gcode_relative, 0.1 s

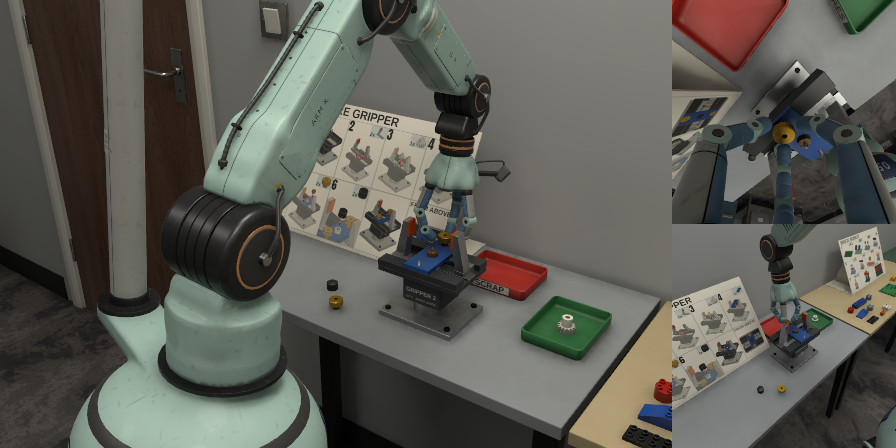R 465 151 924, -15 -5 -99, -84 -52 15, 33, tips 0 -24 146, 22 12 147, -21 12 146. Base. Camera -366 -781 1562, 48 75 -44, 83 -55 -3

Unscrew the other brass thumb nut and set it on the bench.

G91 G1 X0.0 Y0.0 Z0.0 A0.0 B0.0 C0.2 S27.9
M100 (thumb) 0.0 3.7 -0.1
M100 (index) -3.9 -1.9 0.0
M100 (middle) 4.3 -2.4 0.1
